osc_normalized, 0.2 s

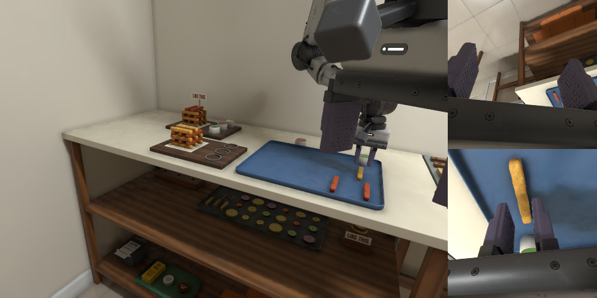R -23 -109 57, 0 0 -100, 58 -82 0, 24. L 460 229 265, 0 0 -100, 0 -100 0, 94. Base. Camera 680 353 346, -42 -84 -35, -90 44 4

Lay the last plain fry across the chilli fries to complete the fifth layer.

[-0.005, 0.005, 0.000, 0.000, 0.000, -0.006, 0.49, 0.000, 0.000, 0.000, 0.000, 0.000, 0.000, -1.00, 0.000, 0.000, 0.000]
